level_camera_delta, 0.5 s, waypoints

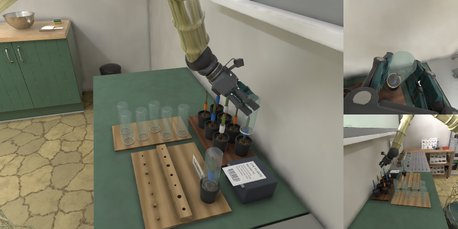R 264 407 687, 76 62 -18, -24 1 -97, 45. Base. Camera 644, 1 55 83, 100 -1 0

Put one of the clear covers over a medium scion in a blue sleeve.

R499532500500500500499 B500500500
